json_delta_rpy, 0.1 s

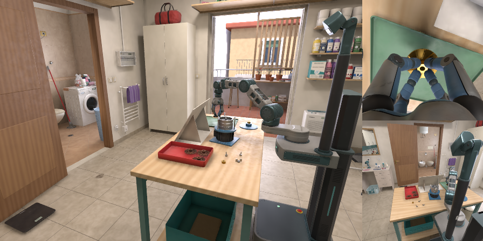R 651 -285 106, 1 0 -100, 89 -45 1, 17, tips 0 -18 157, 18 0 157, 0 18 157, -19 0 157. Base. Camera 291 1435 585, 36 -88 -29, -93 -38 -1

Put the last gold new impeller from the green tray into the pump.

{"arm": {"position": {"x": -17.5, "y": 16.4, "z": 15.6}, "grip": 0.02}}
